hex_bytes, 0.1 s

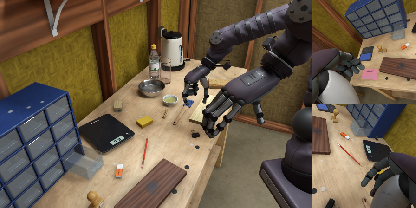R 155 562 849, 3 99 -14, -98 0 -21, 35, tips 15 5 140, 15 76 141, 6 35 80, -9 32 70, -22 31 63. L 181 368 457, 0 100 0, 99 0 16, 114, tips 15 24 137, 21 -109 141, 4 -109 141, -13 -110 136, -28 -111 118. Camera 1598, -1 56 83, 100 2 0

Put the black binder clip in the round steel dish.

82A80B8F480082A7F8B1380080080080080080080080080080080080080080E800800800800800800800000800800800800800800800800800800800800800800800
